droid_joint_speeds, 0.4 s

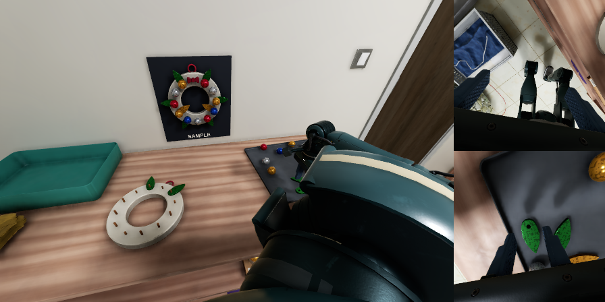R joints 113 132 -109 112 -105 93 -69, 152 -584 61, 1 0 -100, 77 -64 0, 39. L joints 140 49 -108 110 -54 98 -121, 362 206 346, 0 0 -100, 0 -100 0, 110. Torso joints 342. Base. Head -50 35. Camera 86 -67 507, 53 -63 -57, -77 -64 0

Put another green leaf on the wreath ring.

[0.05, 0.01, -0.29, -0.08, -0.12, -0.24, -0.03, 0.65, 0.00, 0.00, 0.00, -0.01, 0.00, 0.01, 0.00, 0.00, -0.003, 0.000, 0.000, 0.000, 0.00, 0.00]
